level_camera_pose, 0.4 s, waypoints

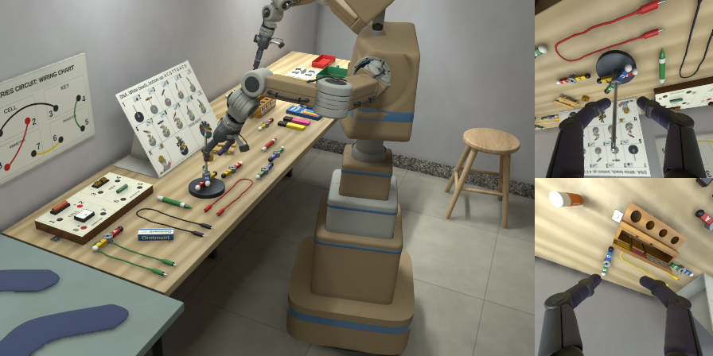R -26 739 2282, -28 96 0, -1 -1 -100, 56, tips 0 -42 146, 0 31 147. L -134 758 1494, -38 86 34, -67 0 -74, 38, tips 0 27 145, 0 -27 146. Base. Camera 910, 2 49 87, 100 -3 0
R494685821472596500499499400056t500500500i500500500 L467689623462586534433500426038t500500500i500500500 B500500500

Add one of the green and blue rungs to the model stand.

R484701834463593498507500400035t500512499i500487498 L467690623462586534433500426038t500501500i500499500
